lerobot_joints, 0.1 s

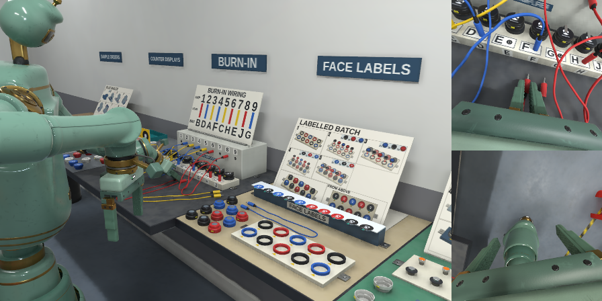R joints 60 98 -59 143 -122 98 -132, 284 -369 157, -1 0 -100, -54 -84 0, 110. L joints 36 36 -52 108 30 -99 105, 541 248 16, 66 27 -70, 37 -93 0, 11. Torso joints 305. Base. Camera 228 -1131 528, 34 90 -28, 93 -36 -1
{"right_j1.pos": 59.9, "right_j2.pos": 98.4, "right_j3.pos": -58.6, "right_j4.pos": 142.6, "right_j5.pos": -121.9, "right_j6.pos": 98.2, "right_j7.pos": -131.8, "right_grip.pos": 100, "left_j1.pos": 35.6, "left_j2.pos": 36.3, "left_j3.pos": -51.8, "left_j4.pos": 107.9, "left_j5.pos": 30.4, "left_j6.pos": -99.3, "left_j7.pos": 105.0, "left_grip.pos": 10, "t1.pos": 304.7, "forward.pos": 0.0, "left.pos": 0.0, "turn_left.pos": 0.0}

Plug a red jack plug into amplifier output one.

{"right_j1.pos": 59.8, "right_j2.pos": 98.3, "right_j3.pos": -58.6, "right_j4.pos": 142.5, "right_j5.pos": -121.9, "right_j6.pos": 98.3, "right_j7.pos": -131.8, "right_grip.pos": 100, "left_j1.pos": 35.6, "left_j2.pos": 36.3, "left_j3.pos": -51.9, "left_j4.pos": 107.7, "left_j5.pos": 30.3, "left_j6.pos": -99.0, "left_j7.pos": 104.9, "left_grip.pos": 0, "t1.pos": 304.7, "forward.pos": 0.1, "left.pos": 0.0, "turn_left.pos": 0.0}
